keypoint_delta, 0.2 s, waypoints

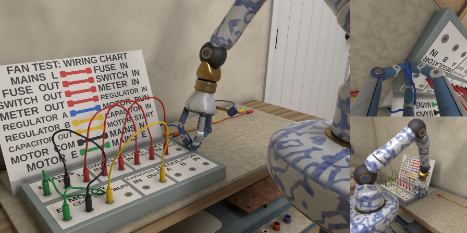R 50 395 885, -21 96 -18, -75 -28 -60, 15, tips 0 -18 147, 12 7 145, -13 7 145. Base. Camera 461, 0 34 94, 100 0 0

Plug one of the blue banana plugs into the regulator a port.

R509490507489496491511505509t500506497i497498499m504498498 B500500500
